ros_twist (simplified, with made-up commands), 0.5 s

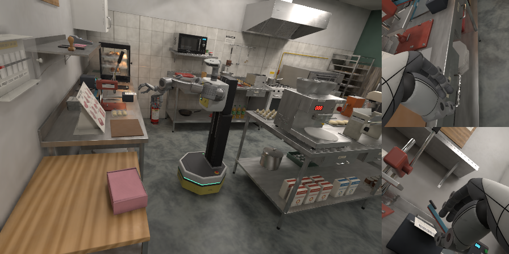R 695 -379 210, 83 -1 -56, 56 0 83, 28, tips 15 30 134, 25 73 135, 6 74 135, -11 74 131. L 625 220 243, -8 12 -99, -53 84 14, 14, tips 16 -35 134, 25 -65 135, 7 -66 136, -11 -66 132. Base. Camera 948 1762 785, -35 -85 -40, -94 32 13

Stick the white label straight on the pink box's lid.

right_twist: {linear: {x: 0.064, y: -0.001, z: -0.054}, angular: {x: -0.01, y: -0.29, z: 0.00}}
right_gripper: {position: 0.019}
right_thumb: {thumb_x: 0.003, thumb_y: 0.018, thumb_z: -0.004}
right_index: {index_x: 0.000, index_y: -0.009, index_z: -0.002}
right_middle: {middle_x: 0.000, middle_y: -0.006, middle_z: -0.002}
right_ring: {ring_x: 0.000, ring_y: -0.013, ring_z: 0.000}
left_twist: {linear: {x: 0.000, y: 0.000, z: 0.000}, angular: {x: 0.00, y: 0.00, z: 0.00}}
left_gripper: {position: 0.014}
left_thumb: {thumb_x: 0.000, thumb_y: 0.000, thumb_z: 0.000}
left_index: {index_x: 0.000, index_y: 0.000, index_z: 0.000}
left_middle: {middle_x: 0.000, middle_y: 0.000, middle_z: 0.000}
left_ring: {ring_x: 0.000, ring_y: 0.000, ring_z: 0.000}
cmd_vel: {linear: {x: 0.000, y: 0.000}, angular: {z: 0.000}}
